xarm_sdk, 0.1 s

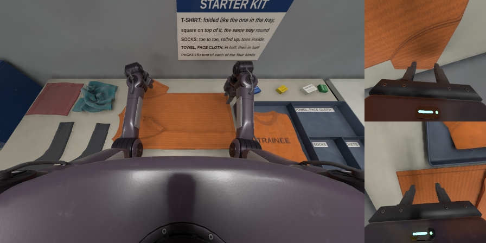R 571 -270 65, 0 0 -100, -100 -1 0, 53. L 675 219 69, 45 0 -89, 38 91 19, 46. Base. Head 0 63. Camera 120 0 653, 45 0 -89, 0 -100 0
right.set_servo_cartesian([571.5, -270.4, 65.3, 179.8, 0.1, -89.6])
right.set_gripper_position(406)
left.set_servo_cartesian([674.5, 219.3, 68.9, 168.2, 24.2, 152.4])
left.set_gripper_position(354)
base.move(0.0, 0.0, 0.0)
head.move(-0.1, 63.0)

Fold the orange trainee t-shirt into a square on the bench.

right.set_servo_cartesian([588.6, -270.0, 60.5, 179.9, 0.1, -89.6])
right.set_gripper_position(387)
left.set_servo_cartesian([693.3, 218.0, 63.6, 171.5, 26.2, 161.3])
base.move(0.2, 0.0, 0.0)
head.move(0.0, 63.0)
